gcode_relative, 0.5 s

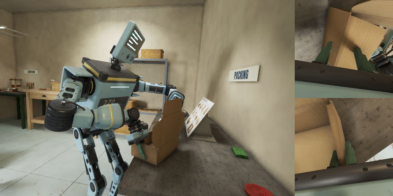R 503 -150 28, 49 0 -87, -1 -100 -1, 9. L 495 92 105, 7 -70 -71, 4 -71 70, 54. Base. Camera 872 -676 391, -57 81 -12, 81 58 5

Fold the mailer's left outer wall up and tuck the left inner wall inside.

T1 G91 G1 X0.0 Y0.0 Z0.0 A0.0 B0.0 C0.0 S0.0
T2 G91 G1 X3.9 Y-22.7 Z-30.3 A19.3 B-7.5 C1.7 S54.6
